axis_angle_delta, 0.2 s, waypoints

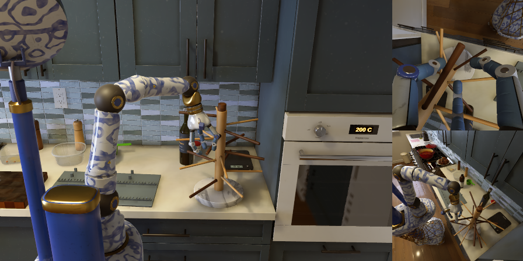R 335 -334 290, -8 -28 -96, 28 91 -29, 46, tips 0 -31 147, 27 16 147, -27 15 147. Base. Camera -969 -372 906, 92 5 -38, 7 -100 1

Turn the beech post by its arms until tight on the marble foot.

position: 0.0 0.1 0.0; rotation: 0.77 0.56 0.29 0.5; gripper: 4.6; thumb: 0.0 0.0 0.0; index: 0.0 0.0 0.0; middle: 0.0 0.0 0.0
base: 0.0 0.0 0.0
